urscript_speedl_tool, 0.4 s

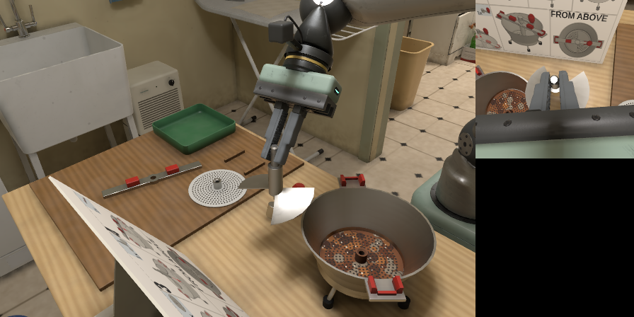R 33 314 458, -38 75 -55, -81 1 58, 11. Camera 1390, -4 57 82, 100 7 0

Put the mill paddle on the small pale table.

speedl(in_tool([-0.094, 0.123, 0.155, -0.19, 0.01, 0.20]), a=5)
rq_move(254)
